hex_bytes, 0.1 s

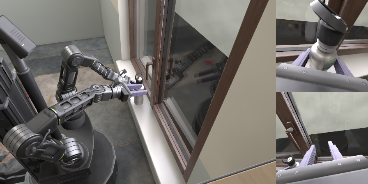R 22 679 745, 83 32 46, 48 0 -88, 42. L 16 930 1007, 86 51 -7, -8 0 -100, 71. Camera 1516, 0 68 73, 100 0 0

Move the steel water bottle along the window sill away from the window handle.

7C976283A83A8447E99D67C26DD7B683580C7DF727
